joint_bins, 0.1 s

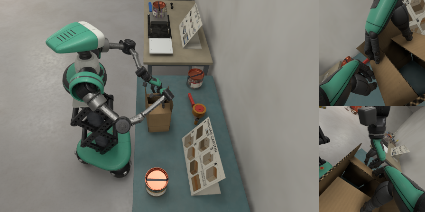R joints 46 35 -28 90 85 -92 -55, 491 -146 1018, 1 8 -100, 3 100 8, 96, tips 14 -11 123, 21 105 124, 4 107 125, -13 107 122, -28 105 102. L joints 73 22 -82 108 36 -89 80, 463 -36 985, 1 -1 -100, -100 4 -1, 6, tips 15 -36 124, 21 -58 125, 4 -57 125, -13 -58 122, -27 -60 109. Torso joints 324. Base. Camera 279 -1173 2209, 12 63 -77, 99 -14 4

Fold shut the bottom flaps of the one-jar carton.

129 128 125 127 125 127 128 255 128 128 128 128 128 128 128 128 128 128 128 128 128 128 128 128 128 128 128 128 128 128 16 128 128 128 128 128 128 128 128 128 128 128 128 128 128 128 128 128 128 128
